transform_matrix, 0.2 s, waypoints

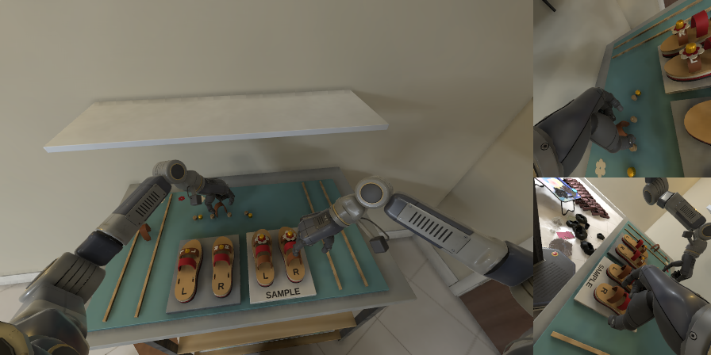R 400 -100 139, 0 0 -100, -17 99 0, 43, tips 15 7 125, 15 87 125, 7 43 74, -10 40 66, -22 39 59. L 583 189 87, -1 -1 -100, -60 80 0, 33, tips 15 -13 124, 15 -80 125, 6 -43 75, -10 -40 66, -21 -39 59. Base. Camera 117 4 669, 73 4 -68, 5 -100 0
right matrix: -0.986 -0.167 0.002 0.400 -0.167 0.986 -0.003 -0.100 -0.001 -0.003 -1.000 0.139; gripper: 0.043; thumb: 0.015 0.007 0.125; index: 0.015 0.087 0.125; middle: 0.007 0.043 0.074; ring: -0.010 0.040 0.066; little: -0.022 0.039 0.059
left matrix: -0.800 -0.599 -0.006 0.583 -0.599 0.801 -0.006 0.189 0.009 -0.001 -1.000 0.087; gripper: 0.033; thumb: 0.015 -0.013 0.124; index: 0.015 -0.080 0.125; middle: 0.006 -0.043 0.075; ring: -0.010 -0.040 0.066; little: -0.021 -0.039 0.059
base: 0.000 0.000 0.000

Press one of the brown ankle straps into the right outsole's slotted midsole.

right matrix: -0.986 -0.167 0.001 0.399 -0.167 0.986 -0.003 -0.100 -0.001 -0.003 -1.000 0.139; little: -0.021 0.039 0.059
left matrix: -0.788 -0.615 0.005 0.600 -0.615 0.788 -0.004 0.203 -0.001 -0.006 -1.000 0.080; gripper: 0.034; index: 0.015 -0.081 0.125
